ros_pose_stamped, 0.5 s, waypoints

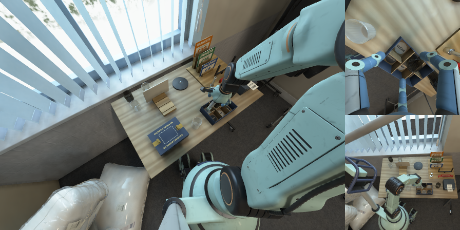R 349 -49 131, 12 -1 -99, 69 -72 9, 85, tips 0 -51 147, 43 25 147, -44 26 146. Base. Camera 35 205 691, 42 -3 -91, -7 -100 0
pose: {position: {x: 0.3487, y: -0.0493, z: 0.1309}, orientation: {x: 0.925, y: 0.375, z: 0.053, w: 0.025}}
gripper: {position: 0.0851}
thumb: {thumb_x: 0.0000, thumb_y: -0.0507, thumb_z: 0.1467}
index: {index_x: 0.0434, index_y: 0.0253, index_z: 0.1466}
middle: {middle_x: -0.0438, middle_y: 0.0255, middle_z: 0.1464}
base: {forward: 0.0000, left: 0.0000, turn_left: 0.000}

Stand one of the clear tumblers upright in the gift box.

pose: {position: {x: 0.2662, y: 0.0425, z: 0.1185}, orientation: {x: 0.946, y: 0.323, z: -0.004, w: -0.003}}
gripper: {position: 0.0859}
thumb: {thumb_x: 0.0000, thumb_y: -0.0514, thumb_z: 0.1466}
index: {index_x: 0.0438, index_y: 0.0254, index_z: 0.1466}
middle: {middle_x: -0.0443, middle_y: 0.0259, middle_z: 0.1463}
base: {forward: 0.0001, left: 0.0000, turn_left: 0.000}
